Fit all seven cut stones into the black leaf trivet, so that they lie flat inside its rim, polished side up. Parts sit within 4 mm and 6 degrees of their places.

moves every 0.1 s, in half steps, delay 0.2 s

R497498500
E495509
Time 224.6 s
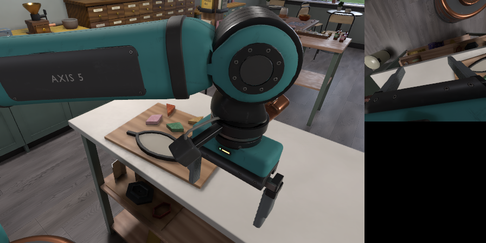C534 R516578310500600500425500566110

E482533
E463566
E445599
E432622
E427631
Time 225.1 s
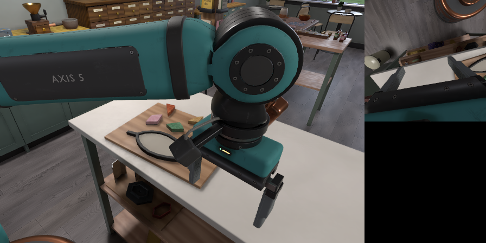C534 R516578310500600500425500566110

E430624
E443602
E462568
hold
hold
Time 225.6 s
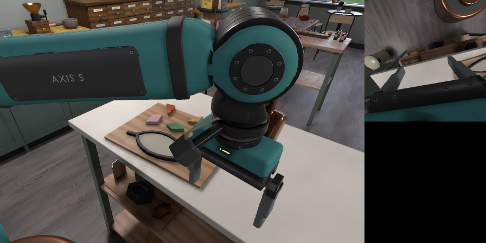C534 R516578310500600500425500566110

hold
hold
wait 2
R498500513500504500460
R501506531502510499460
R504516565502520499460
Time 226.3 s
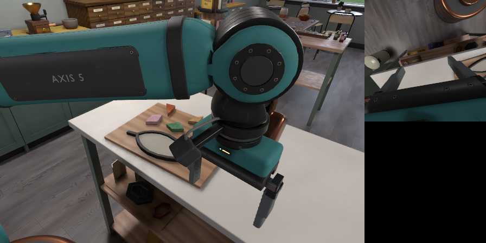C534 R516578310500600500425500566110

R509526597500530497474
R512534625499538499500
R514540640500542500500
R514542648500544500500
R514544650503546500500
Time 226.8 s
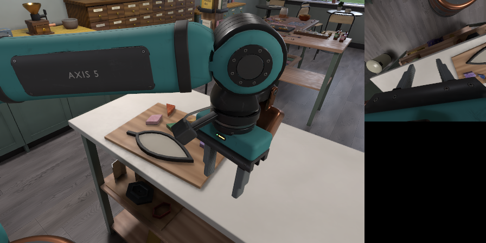C534 R518583327500600499438501578054

R515544650503546499500
R515544650503548499500
R515544651500546500500
R516544652500546500500
R514542651501546498500
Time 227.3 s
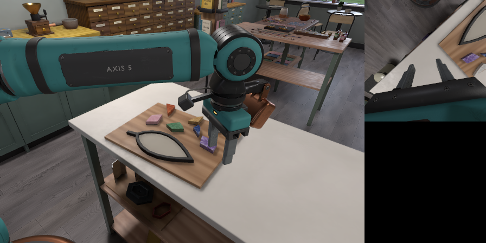C534 R522592358500600500467500594054

R515542650502546499500
R515542651502546498500
R515542650502546500500
R515544651502548500500
R515544650502548500500
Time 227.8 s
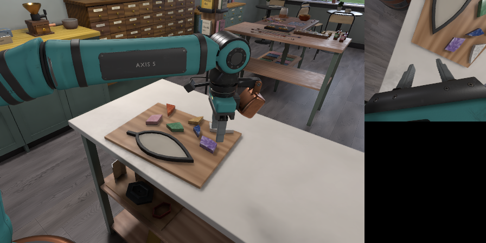C534 R526602389500600499500501600054

R515544649502546500500
R514542650502546500500
R514540643502544500500
R512536631502540499500
R509528600500530500500
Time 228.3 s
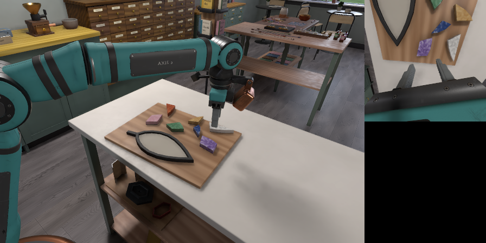C534 R530611421500600500533500594054

R505520568500522500500
R501508538
R501502518502506499500
hold
hold
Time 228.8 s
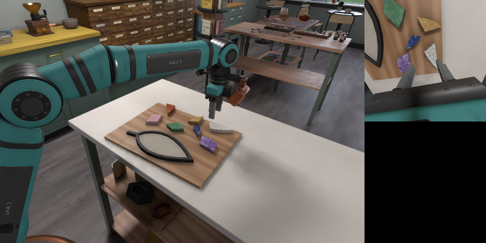C534 R532617438500600499550501587054

hold
hold
hold
R495496499
R495494499
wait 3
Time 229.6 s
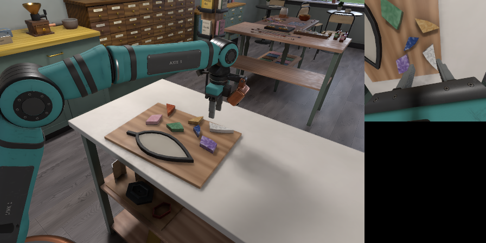C534 R532617438500600500550500586054

R498508504
R497522506
R497546515
R498562520
R498560520
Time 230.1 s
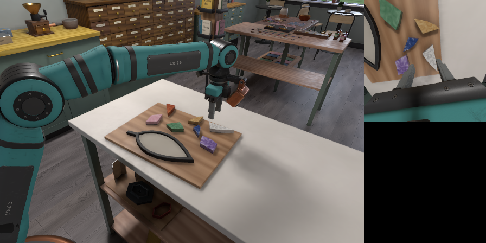C534 R532620439500600500550500586054

R497546515
R498526508
hold
R498502501
hold
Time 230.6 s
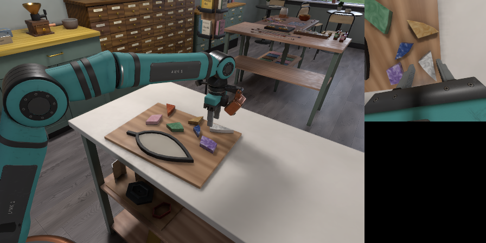C534 R532629442500600500550500586054

hold
R497510499
R497522499500502500500
R497528499
R497526499
R497518499
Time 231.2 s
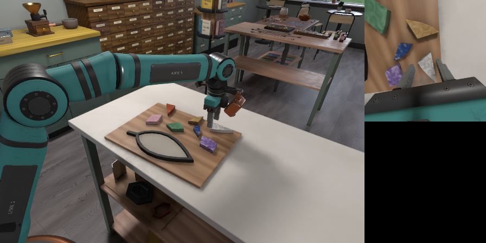C534 R532632442500600500551500586054

R497512499
hold
R497502499
hold
R497498499500500500481
